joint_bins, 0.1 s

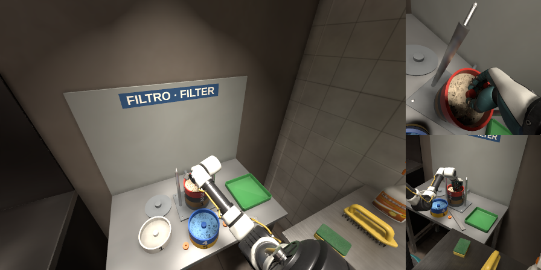R joints 15 24 93 17 -71 11, 518 -392 150, 0 0 -100, 98 -17 0, 17, tips 15 29 125, 24 62 126, 6 62 126, -10 40 65, -21 39 59. Torso joints 444. Base. Camera 61 -61 790, 66 -54 -52, -63 -78 0

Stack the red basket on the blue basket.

128 128 128 128 128 128 3 128 129 128 128 128 128 128 127 128 128 128 128 128 128 128 128 128 128 128
